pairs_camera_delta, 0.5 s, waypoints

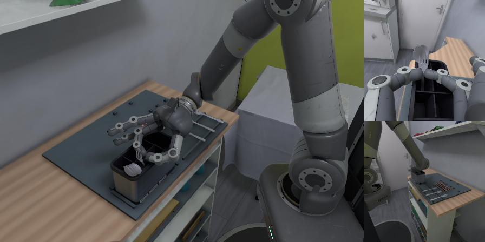R -101 94 760, -60 72 -36, -80 -48 36, 1, tips 0 -15 158, 30 105 171, 0 9 161, -30 106 171. Base. Camera 681, 2 -80 -60

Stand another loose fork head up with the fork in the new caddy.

position x=+44 y=-67 z=+49 rotation rx=+0.2 ry=+31.4 rz=-12.8 grip=+22 thumb thumb_x=+0 thumb_y=-10 thumb_z=+0 index index_x=+0 index_y=+19 index_z=-13 middle middle_x=+0 middle_y=+13 middle_z=-1 ring ring_x=+0 ring_y=+19 ring_z=-13
